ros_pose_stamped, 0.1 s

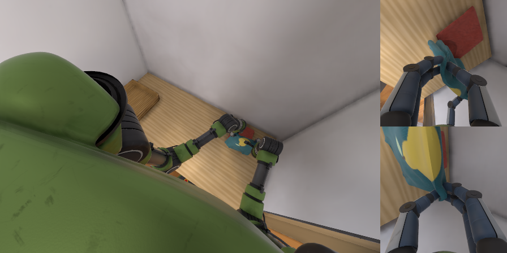R 538 -166 250, 68 1 -73, 73 1 68, 0, tips 0 -12 144, 12 6 146, -12 3 146. L 536 -27 252, 17 -13 -98, 77 -60 21, 3, tips 0 11 144, 12 -9 146, -12 -8 146. Base. Camera 86 34 1018, 38 25 -89, 55 -84 0
right_pose: {position: {x: 0.5376, y: -0.1655, z: 0.2505}, orientation: {x: 0.652, y: 0.664, z: 0.261, w: 0.258}}
right_gripper: {position: 0.0000}
right_thumb: {thumb_x: 0.0000, thumb_y: -0.0120, thumb_z: 0.1436}
right_index: {index_x: 0.0115, index_y: 0.0060, index_z: 0.1465}
right_middle: {middle_x: -0.0115, middle_y: 0.0029, middle_z: 0.1463}
left_pose: {position: {x: 0.5356, y: -0.0271, z: 0.2516}, orientation: {x: 0.894, y: 0.436, z: 0.049, w: 0.095}}
left_gripper: {position: 0.0026}
left_thumb: {thumb_x: 0.0000, thumb_y: 0.0115, thumb_z: 0.1444}
left_index: {index_x: 0.0115, index_y: -0.0085, index_z: 0.1465}
left_middle: {middle_x: -0.0115, middle_y: -0.0080, middle_z: 0.1457}
base: {forward: 0.0000, left: 0.0000, turn_left: 0.000}

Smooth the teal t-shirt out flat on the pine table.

right_pose: {position: {x: 0.5483, y: -0.1642, z: 0.2395}, orientation: {x: 0.656, y: 0.666, z: 0.254, w: 0.248}}
right_thumb: {thumb_x: 0.0000, thumb_y: 0.0086, thumb_z: 0.1330}
right_index: {index_x: 0.0115, index_y: -0.0127, index_z: 0.1368}
right_middle: {middle_x: -0.0115, middle_y: -0.0144, middle_z: 0.1369}
left_pose: {position: {x: 0.5457, y: -0.0263, z: 0.2398}, orientation: {x: 0.890, y: 0.444, z: 0.049, w: 0.094}}
left_gripper: {position: 0.0000}
left_thumb: {thumb_x: 0.0000, thumb_y: -0.0097, thumb_z: 0.1336}
left_index: {index_x: 0.0115, index_y: 0.0091, index_z: 0.1382}
left_middle: {middle_x: -0.0115, middle_y: 0.0082, middle_z: 0.1381}
base: {forward: -0.0001, left: 0.0002, turn_left: 0.000}
